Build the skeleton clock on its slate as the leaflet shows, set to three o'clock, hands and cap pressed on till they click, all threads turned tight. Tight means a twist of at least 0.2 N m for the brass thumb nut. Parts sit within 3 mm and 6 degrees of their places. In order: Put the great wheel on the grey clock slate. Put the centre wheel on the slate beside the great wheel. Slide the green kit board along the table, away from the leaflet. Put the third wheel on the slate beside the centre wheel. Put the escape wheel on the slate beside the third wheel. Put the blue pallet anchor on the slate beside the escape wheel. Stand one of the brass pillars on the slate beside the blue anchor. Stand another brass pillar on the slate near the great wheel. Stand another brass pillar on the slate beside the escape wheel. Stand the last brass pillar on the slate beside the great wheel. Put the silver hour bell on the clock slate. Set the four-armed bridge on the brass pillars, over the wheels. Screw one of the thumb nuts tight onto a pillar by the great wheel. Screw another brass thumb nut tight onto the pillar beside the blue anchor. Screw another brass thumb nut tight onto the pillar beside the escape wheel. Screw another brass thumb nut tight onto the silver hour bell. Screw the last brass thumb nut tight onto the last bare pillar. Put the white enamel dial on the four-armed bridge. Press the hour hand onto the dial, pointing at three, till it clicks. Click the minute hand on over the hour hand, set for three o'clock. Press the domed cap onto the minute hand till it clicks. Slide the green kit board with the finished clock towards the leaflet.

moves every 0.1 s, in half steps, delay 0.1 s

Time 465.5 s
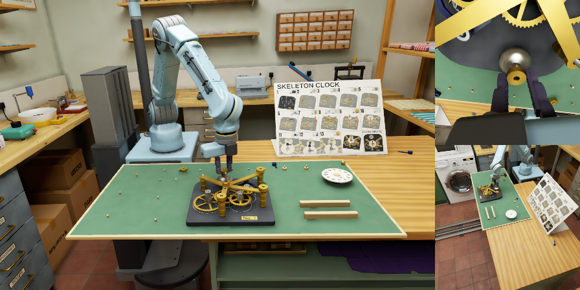C523 R503605447500600500403500476024e462504497

R500504483500618500500e533506509
R498504484500618500500e533506509
R494504483501620502500e533506509
R491504486501618502500e531506509
R487504488498620501500e530504512
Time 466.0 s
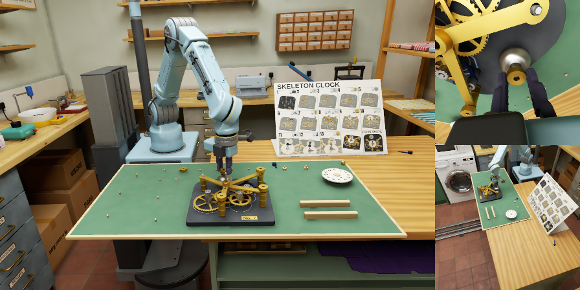C523 R503605444500600501435499576024e471505500

R486504490498620501500e531504514
R483504494499620503500e532504516
R482504498499622503500
R483504500499620503500
R482504505499620503500
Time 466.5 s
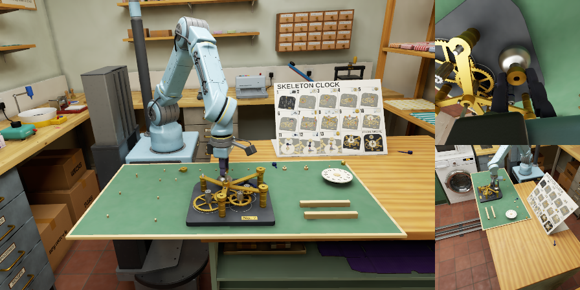C523 R500605443500600500541499591024e479505505

R486504508499620503500
R488504509499618503500e536510523
R492504507499588503500
R493504505499542503500
hold
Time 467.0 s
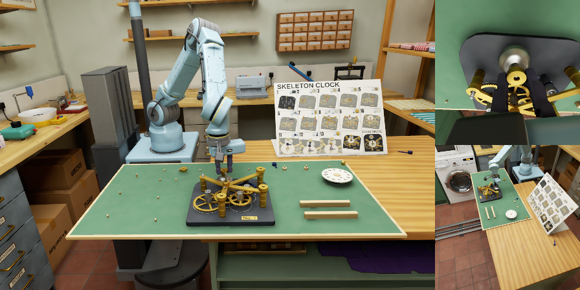C523 R498605445501600500598499520024e488507511

R496504500
R496504500501500502510
R496504500501496502507
R495502498501490502500
R500500494500458500500
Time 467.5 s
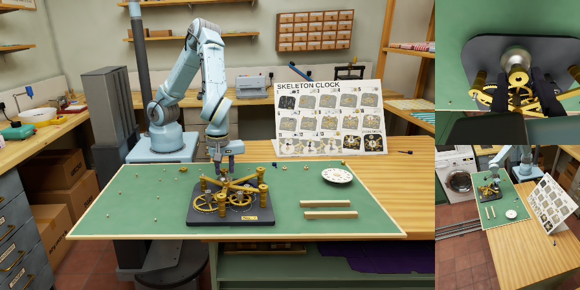C523 R497605445500600500598500520031e488508511

R502500489500416500500
R506500487500390500500
R510500488500384500500
R514500491500384500500e462494474
R515500494502382499500e463496476
